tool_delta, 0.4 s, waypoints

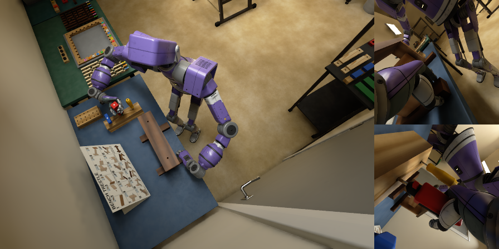R -515 1122 530, 37 0 -93, 93 0 37, 19, tips 15 25 125, 21 65 125, 4 52 125, -12 57 121. L -101 1289 266, -28 96 6, 48 20 -85, 38, tips 14 -21 124, 20 -73 126, 3 -74 126, -14 -75 121. Base. Camera 2111, -6 93 36, 100 6 0

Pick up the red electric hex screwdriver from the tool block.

R445499501499501500481t501519495i499486496m501496498r500498500 L500500500501501499485t506450476i500533488m501520493r501507499 B499500500
